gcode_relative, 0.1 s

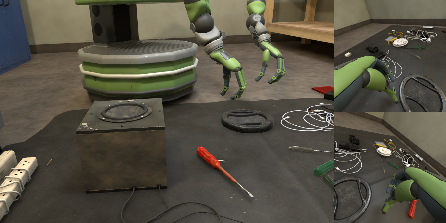R 640 -202 164, -5 12 -99, 99 -16 -7, 35, tips 16 17 147, 23 66 143, 6 66 144. L 664 62 160, -6 -37 -93, -99 -8 10, 36, tips 15 -15 147, 23 -66 144, 6 -66 144. Camera 1065 -1033 453, -61 71 -36, 77 64 -4

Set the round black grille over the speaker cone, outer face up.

T1 G91 G1 X1.6 Y3.7 Z-7.6 A0.5 B0.4 C-0.2 S34.5
T2 G91 G1 X-0.2 Y1.3 Z-5.7 A-0.6 B0.0 C0.5 S35.8
